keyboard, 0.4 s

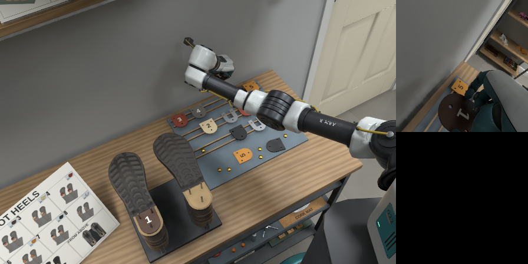R 5 990 992, -12 98 15, 79 0 61, 34, tips 15 13 111, 15 80 111, 6 45 64, -11 43 57, -22 41 51. Base. Camera 1956, -6 81 59, 100 7 0

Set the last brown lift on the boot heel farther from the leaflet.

> r8 s1 x15
